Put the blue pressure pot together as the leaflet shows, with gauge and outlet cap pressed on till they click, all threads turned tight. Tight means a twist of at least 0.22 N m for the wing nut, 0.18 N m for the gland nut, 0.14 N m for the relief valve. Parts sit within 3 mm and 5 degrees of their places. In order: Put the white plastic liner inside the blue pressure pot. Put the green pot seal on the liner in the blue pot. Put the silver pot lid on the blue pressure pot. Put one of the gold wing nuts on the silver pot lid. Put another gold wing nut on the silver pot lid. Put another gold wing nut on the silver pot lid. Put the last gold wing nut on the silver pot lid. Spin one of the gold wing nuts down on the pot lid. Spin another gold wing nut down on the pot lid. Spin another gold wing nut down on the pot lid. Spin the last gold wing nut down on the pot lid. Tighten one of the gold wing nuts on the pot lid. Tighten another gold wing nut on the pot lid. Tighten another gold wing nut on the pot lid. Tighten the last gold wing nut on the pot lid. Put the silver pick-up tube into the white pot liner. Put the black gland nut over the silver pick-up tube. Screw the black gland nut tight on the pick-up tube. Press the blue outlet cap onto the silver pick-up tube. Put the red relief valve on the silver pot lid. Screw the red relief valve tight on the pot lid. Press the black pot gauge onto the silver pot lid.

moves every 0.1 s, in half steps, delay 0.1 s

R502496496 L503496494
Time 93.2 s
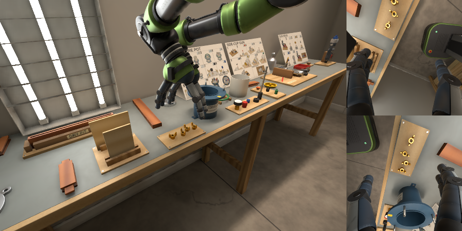C530 R512575389500600500417500555126t500425646i512574647m488574647e565489354 L504564358500600500583500445126t500575645i512426647m488426647e523468299

R502492496e492488505 L503490494
R502480496e494476505 L503478494e498482500
R502468496e494464505 L503466492e500476496
R504466496e494460505 L503464492e500474496
R504476496e492468505 Le498478498
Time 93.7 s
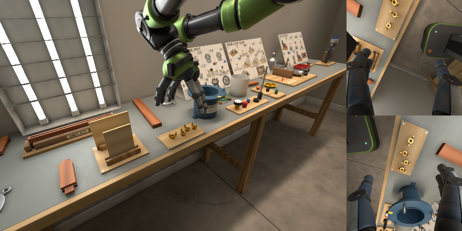C530 R512572389500600500417500555126t500425646i512574647m488574647e565487354 L504561359500600500583500445126t500575645i512426647m488426647e523466299

Re492480505 L503486492
R502494498 Le498496500
hold
hold
hold
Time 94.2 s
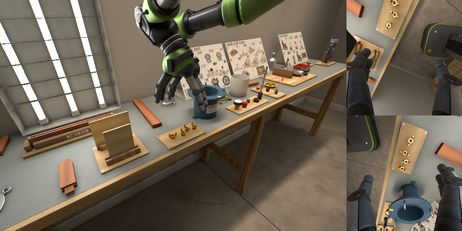C530 R512570389500600500417500555126t500425646i512574647m488574647e565484354 L504559358500600500583500445126t500575645i512426647m488426647e523463299

hold
R498496496502482504500t500503500i500499500m500499500 L487502495510508501500
R494494499503464508500t500509503i500493502m500493502 L470506499522516502500
R492492499503440508500t500503500i500497500m500497500 L444508502537528504500
R494488497503426508500t500508502i500494502m500494502 L424504500547540507500
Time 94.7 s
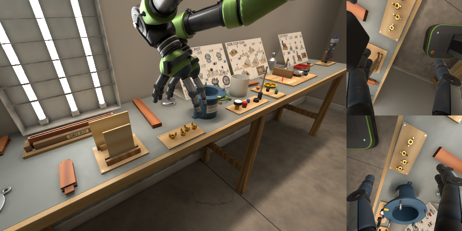C530 R511570390497600500411497545123t500430647i512570648m488570648e566485353 L501560359500600507580504440126t500575645i512426647m488426647e523467296

R497484494504416504500t500520504i500485504m500485504 L409500494555552510500
R503480494504412498500t500502500i500498500m500498500 L404498484558562516500
R514478497503412492500t500510502i500491502m500491502 L406498468556568520500
R522478502503410490500t500492497i500507497m500507497 L415500455551570525500
R531482511503410492500t500490497i500507497m500507497 L427500439543570528500
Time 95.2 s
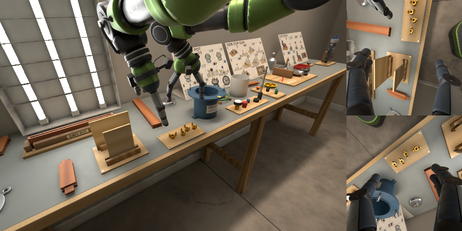C530 R512566390498600500402498478103t500441649i512561650m488561650e570492345 L480560357503588548544541421126t500575645i512426647m488426647e521486277

R538488518501410494500 L438500430537568530500
R543494524502410498500 L450500423529566531500
R543496526502410500500 L459500418523562532500
R543496528502410500500 L467500413515560531500
R543496528502410500500 L474500408511558531500
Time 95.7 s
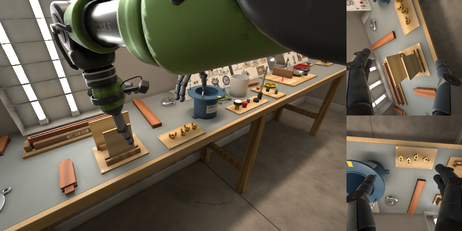C530 R519565394500600500431499428122t500430646i512569647m488569647e581499339 L469560344512578562499562422126t500575645i512426647m488426647e523495263

R545496529502410500500 L477498402507556531500
R543498528502410500500 L483500393504556534500
R543496530502410500500 L483498381498558534500
R543496528502410500500 L486498373492560537500
R543496528502414500500 L490498366488558537500
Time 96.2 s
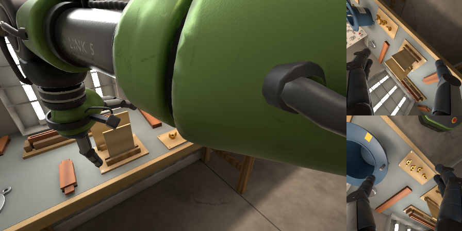C530 R528564400500600500490500400122t500430646i512569647m488569647e596506334 L464560322519579558454559434126t500575645i512426647m488426647e530503249

R541496526502418502500 L493500362484558536500
R533496525502432502500 L497500360478554535500
R526498519502446502500 L499496359475552533500
R517498512502466500500 L501488361471548533500
L501480363469546531500
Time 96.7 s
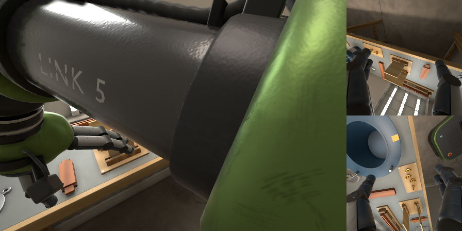C530 R535564405500600500542500409122t500430646i512569647m488569647e606509330 L463560290516592536416532457126t500575645i512426647m488426647e544509234

L504472365467544530500
L506466369465540526500
L509464378464534522500
L509464392466530520500
L509470415473522515500
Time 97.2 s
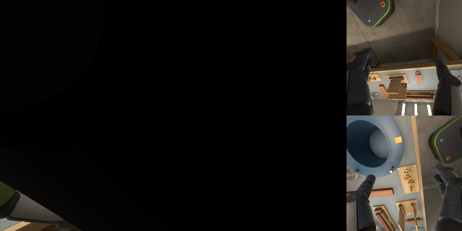C530 R535564406500600501545501410122t500430646i512569647m488569647e606509330 L463554265506599513403509476126t500575645i512426647m488426647e554511228

L507474437479516510500
L506484461487510507500
hold
hold
L500498498500500500500
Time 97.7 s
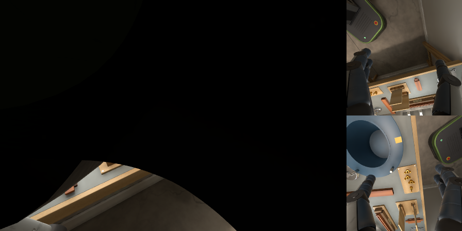C530 R535564406500600501545501410122t500430646i512569647m488569647e606509330 L464550254500600500401500485126t500575645i512426647m488426647e560511225

hold
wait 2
R502498498
R504498496 L504498498
hold
hold
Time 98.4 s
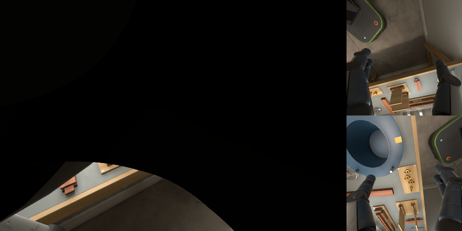C530 R535564405500600501545501410122t500430646i512569647m488569647e606509330 L464550254500600500401500485126t500575645i512426647m488426647e560511225

hold
hold
B502498497
B508492490
R502500502498500500500 B516482480
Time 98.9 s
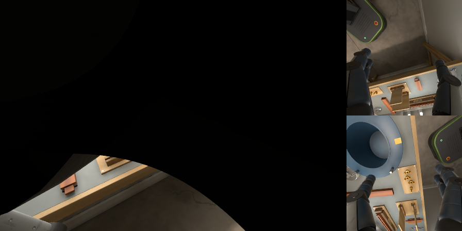C530 R536564406500600501544501410122t500430646i512569647m488569647e607509330 L464550255500600501401500486126t500575645i512426647m488426647e560511225

B524473470
B531465461
R501506512 B537459453
B540454448
B541452446
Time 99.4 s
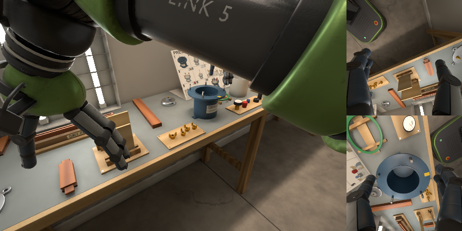C530 R558564444500600500529500404122t500430646i512569647m488569647e615509358 L462551306500600500400500502126t500575645i512426647m488426647e552511261

B541452446
B539455448
B536459452
B532464459
B526471467
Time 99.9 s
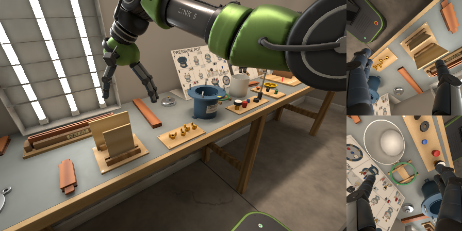C530 R588564478500600500512500401122t500430646i512569647m488569647e628509381 L470550360500600500402500519126t500575645i512426647m488426647e551511296

B518480477
R497494492502500500500 B509490488
hold
hold
hold
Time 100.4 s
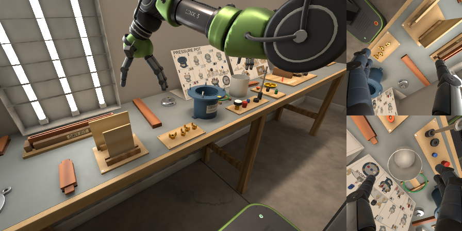C530 R599564488500600500506500400122t500430646i512569647m488569647e636509391 L474550376500600500403500525126t500575645i512426647m488426647e552511312

hold
hold
hold
hold
hold
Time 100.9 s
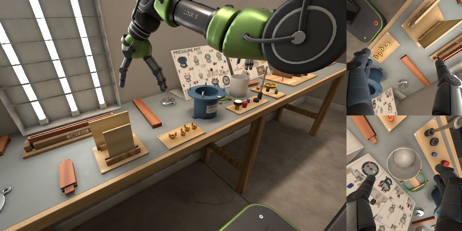C530 R599564489500600500506500400122t500430646i512569647m488569647e635509391 L474550377500600500403500525126t500575645i512426647m488426647e551511312

hold
hold
hold
hold
hold
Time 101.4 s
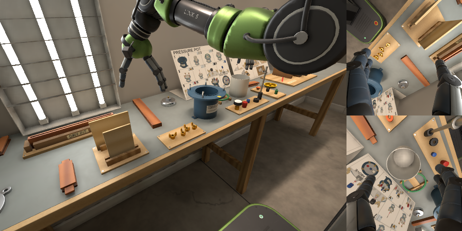C530 R599564488500600500506500400122t500430646i512569647m488569647e635509391 L474550376500600501403500525126t500575645i512426647m488426647e552511312

R498516500
R496532500
R494542501
R494540501
R496528500
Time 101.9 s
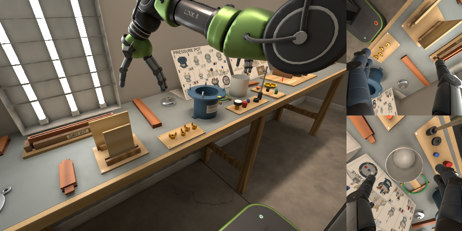C530 R598569488500600500506500400122t500430646i512569647m488569647e635509392 L474550377500600500403500525126t500575645i512426647m488426647e552511312

hold
hold
hold
hold
R502520498
R502542498
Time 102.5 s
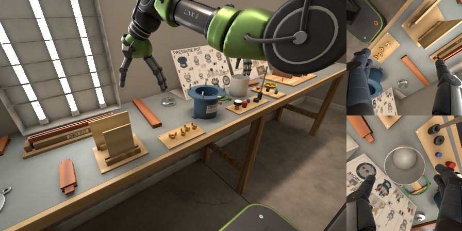C530 R598572489500600500506500400122t500430646i512569647m488569647e635509392 L474550377500600500403500525126t500575645i512426647m488426647e552511312

R502558498
R502558496
R502542496
R500522496t500503499i500496500m500496500
R500508498t500504499i500495500m500495500
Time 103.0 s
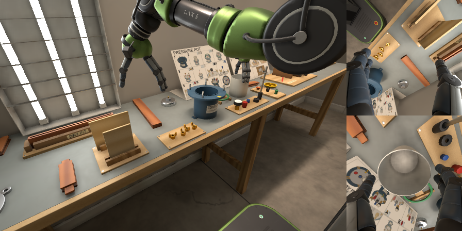C530 R598582488500600500506500400122t500430646i512569647m488569647e634508394 L474550377500600500403500525126t500575645i512426647m488426647e552511312

Rt500504500i500495500m500495500
R502502500t500505500i500495500m500495500
R502502500t500506500i500495500m500495500
Ri500495500m500495500
Rt500505500i500495500m500495500
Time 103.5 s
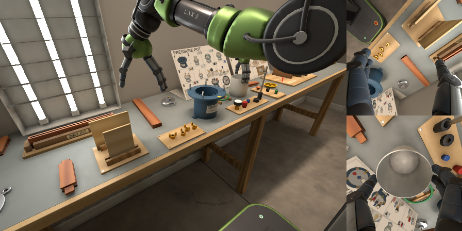C530 R598584489500600500506500400103t500439645i512559647m488560647e634508394 L474550377500600500403500525126t500575645i512426647m488426647e552511312

Rt500505500i500495500m500495500
Rt500501500i500495500m500499500
R500498498t500504501i500498501m500497501
Rt500510501i500494501m500493501
Rt500516501i500490501m500489501
R502494498t500515501i500489501m500488501
R502478498t500515501i500487501m500487501
R502456498
R500430498
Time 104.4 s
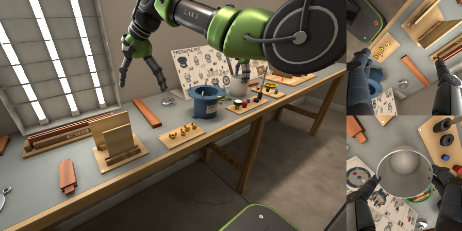C530 R598583488500600500506500400098t500442645i512558647m488558647e634508394 L474550377500600500403500525126t500575645i512426647m488426647e552511312

R500410498
R502388498
R500372498
R493362491
R482364482
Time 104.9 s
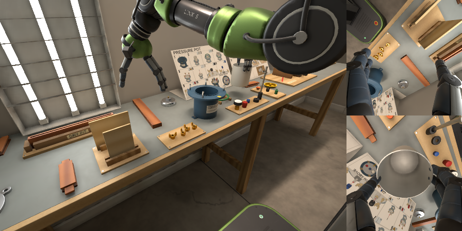C530 R598564488500600501506501400098t500442645i512558647m488558647e635509392 L474550377500600500403500525126t500575645i512426647m488426647e552511312

R459388456
R434418433
R414454411
R403478402
R399492398
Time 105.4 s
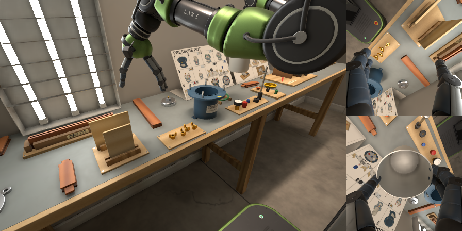C530 R588542479500600501506501400098t500442645i512558647m488558647e633509390 L474550377500600500403500525126t500575645i512426647m488426647e552511312

R399496398
R399498398
R399500398
R398500396
R398498396
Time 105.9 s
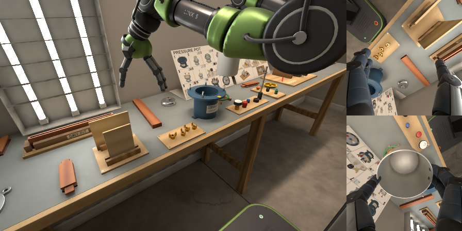C530 R564542456500600501506501400098t500442645i512558647m488558647e629509385 L474550377500600500403500525126t500575645i512426647m488426647e552511312

R398498396
R399500400
R410514409
R425530423
R454544449
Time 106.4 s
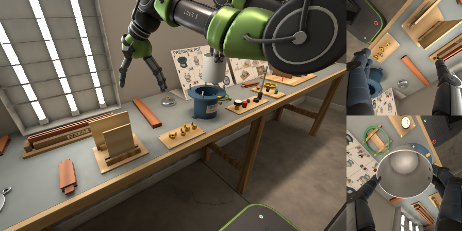C530 R544542437500600501506501400098t500442645i512558647m488558647e621508384 L474550377500600500403500525126t500575645i512426647m488426647e552511312

R479548474
R495536490
hold
hold
R502500500
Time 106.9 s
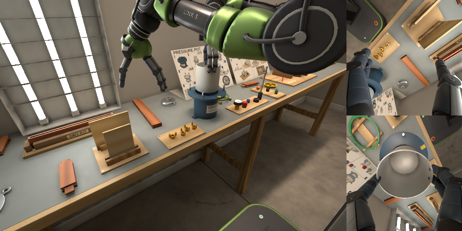C530 R538550431500600500506500400098t500442645i512558647m488558647e619507383 L474550377500600500403500525126t500575645i512426647m488426647e552511312

hold
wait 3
R504498502
hold
hold
hold
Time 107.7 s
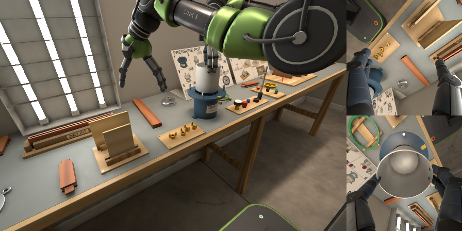C530 R538551432500600500506500400098t500442645i512558647m488558647e619507383 L474550377500600501403500525126t500575645i512426647m488426647e552511312

R502502500
R502506502
R502506502498500500500
R502504502
R504510500
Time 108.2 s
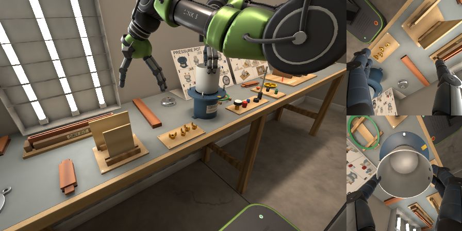C530 R538552432500600500506500400098t500442645i512558647m488558647e619507383 L474550377500600501403500525126t500575645i512426647m488426647e552511312

R504520500
R504530500
R502536500
R502550500
R502564500
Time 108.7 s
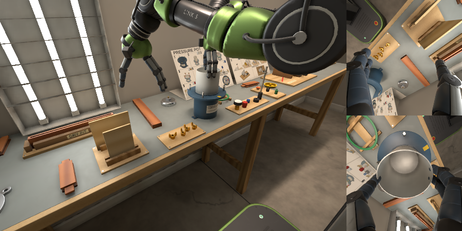C530 R538558432500600499506499400098t500442645i512558647m488558647e620508383 L474550377500600501403500525126t500575645i512426647m488426647e552511312

R502576498
R502580498
R502572498
R502560500
R502538500
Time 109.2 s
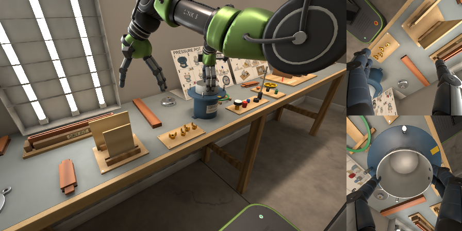C530 R538574432500600499506499400098t500442645i512558647m488558647e619507383 L474550377500600501403500525126t500575645i512426647m488426647e552511312

hold
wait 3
Rt500507501i500494501m500494501
Rt500501500i500500501m500500501
R502496498t500498500i500502500m500502500
Rt500497500i500502500m500502500
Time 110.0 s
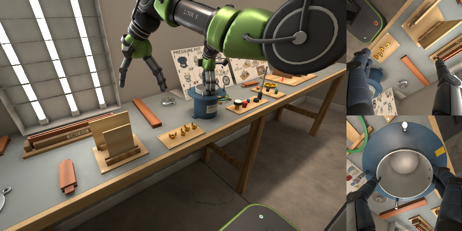C530 R538576432500600499506499400100t500442645i512559647m488560647e619507383 L474550377500600500403500525126t500575645i512426647m488426647e552511312

R502494498t500496500i500503500m500503500
R504490500t500494500i500505500m500505500
R504474500i500503500m500503500
R504456500t500497500i500502500
R502446500
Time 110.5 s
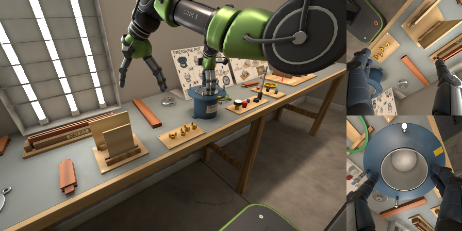C530 R538575432500600499506499400111t500435645i512564647m488564647e619507383 L474550377500600501403500525126t500575645i512426647m488426647e552511312

R502446500
R502462500
hold
hold
hold
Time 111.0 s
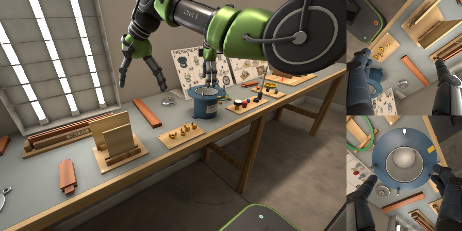C530 R538566432500600500506500400112t500434645i512564647m488564647e620508383 L474550376500600501403500525126t500575645i512426647m488426647e552511312

R502498498
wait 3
Rt500494499i500506498m500506498
Rt500481494i500519494m500519494
Rt500470487i500531487m500531487
Rt500470483i500531484m500532483
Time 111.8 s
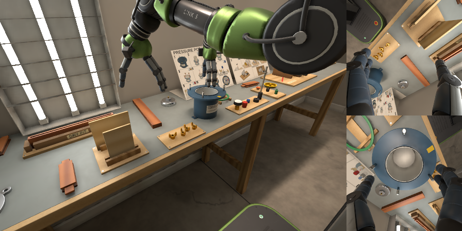C530 R538565432500600499506499400126t500418640i512580642m488580642e620508383 L474550377500600501403500525126t500575645i512426647m488426647e552511312

Rt500479486i500522486m500522486
hold
hold
Rm500503498
R504498502500498500500t500505503i500495503m500495503
R512498517500494500500t500513509i500487508m500487508
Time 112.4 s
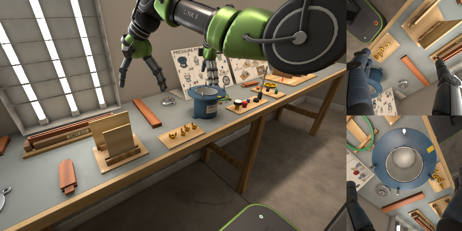C530 R538565432500600499506499400126t500399628i512600630m488601630e620508383 L474550377500600501403500525126t500575645i512426647m488426647e552511312

R524498538500488500500t500513509i500487508
R539500562500482502500t500512509i500488508m500488508
R549500583502476502500t500503502i500499500m500499500
R559500600502472502500t500506503i500498501m500498501
R564498610502470500500t500504502i500497502m500497502
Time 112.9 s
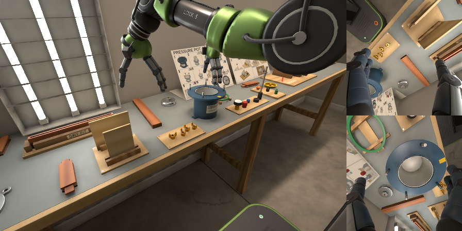C530 R545566443500600499518499402126t500413638i512587638m488587638e623508384 L474550376500600501403500525126t500575645i512426647m488426647e552511312

R568498613502468500500t500504503
R569500615502468500500
R566514612502468502500t500499499i500500501m500499500
R561536604502470500500t500505502i500495502m500495502
R547570579502476500500t500500501i500498501m500498501
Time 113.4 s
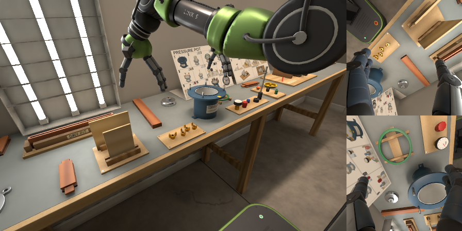C530 R558567466500600499540499408126t500417640i512585640m488584640e627508389 L474550377500600501403500525126t500575645i512426647m488426647e552511312

R532596553t500503502i500497501
R517610524500492502500t500507503i500495502m500496502
R507608507t500499499i500500501m500500501
R504592500i500501500
R502568498502500500500
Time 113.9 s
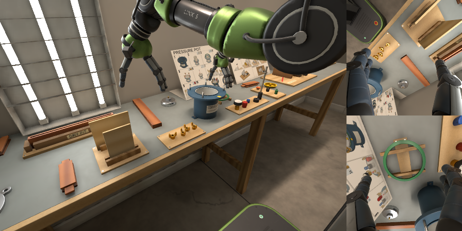C530 R563587476500600499548499412126t500421643i512580642m488581642e625506396 L474550377500600500403500525126t500575645i512426647m488426647e552511312

R502540498
R502518498
hold
hold
hold
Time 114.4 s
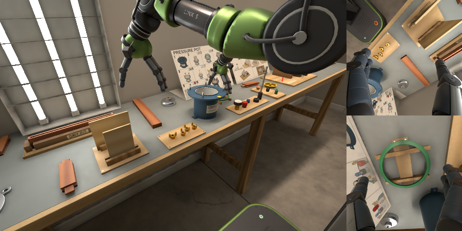C530 R564594476500600500548500412126t500417641i512582642m488582642e623505398 L474550377500600500403500525126t500575645i512426647m488426647e552511312

hold
R500518498
R500538498
R500550496
R500550496
R502534498
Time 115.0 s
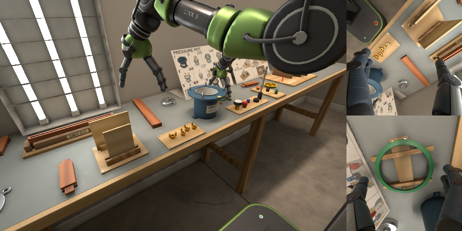C530 R563600475500600500548500412126t500417641i512582642m488582642e621504401 L474550377500600500403500525126t500575645i512426647m488426647e552511312

R502520498t500503502i500497502m500495503
Rt500511505i500489505m500487505
R502504498m500487504
Rt500510503i500489503
Rt500506502i500501500m500496501
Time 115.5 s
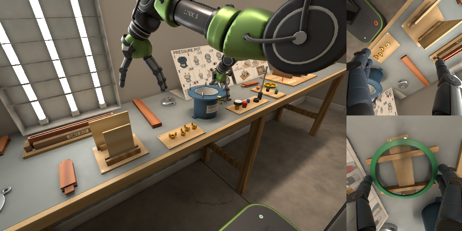C530 R563604475500600500548500412126t500425645i512573646m488572646e619503403 L474550377500600501403500525126t500575645i512426647m488426647e552511312

Rt500510503i500501501m500493503
Rt500515504i500497502m500489503
R502500498i500493503m500486504
Rt500514503i500492503m500484504
Rm500483504
hold
R502490500
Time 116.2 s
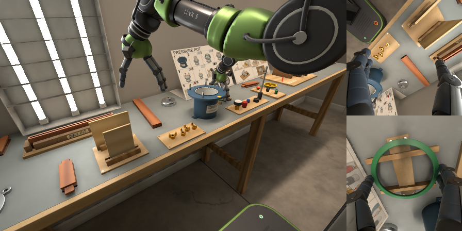C530 R563604475500600500548500412126t500428645i512574647m488573646e619503403 L474550377500600501403500525126t500575645i512426647m488426647e552511312

R502472500
R502448500
R502428498
R502408498
R502390498
